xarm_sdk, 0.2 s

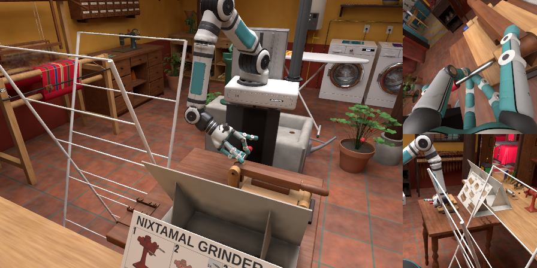R 435 56 102, 9 86 -50, -5 -50 -87, 6, tips 0 -12 146, 95 -31 143, 7 9 146, -6 9 146, -96 -31 143. Base. Camera 1343 195 649, -84 -30 -45, -33 94 0
arm.set_servo_cartesian([435.0, 55.5, 102.4, -120.1, 0.2, -6.0])
arm.set_gripper_position(35)
arm.move_thumb(0.0, -11.7, 145.9)
arm.move_index(95.0, -30.8, 143.2)
arm.move_middle(6.7, 8.6, 146.2)
arm.move_ring(-6.4, 9.1, 146.0)
arm.move_little(-95.8, -30.6, 142.8)
base.move(0.0, 0.0, 0.0)

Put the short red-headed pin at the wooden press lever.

arm.set_servo_cartesian([439.3, 54.3, 101.7, -119.9, 1.3, -7.0])
arm.set_gripper_position(0)
arm.move_thumb(0.0, 8.2, 132.0)
arm.move_index(99.5, -32.2, 139.3)
arm.move_middle(-2.2, -6.3, 135.3)
arm.move_ring(2.6, -5.8, 135.1)
arm.move_little(-99.9, -31.9, 139.8)
base.move(-0.2, -0.1, 0.0)
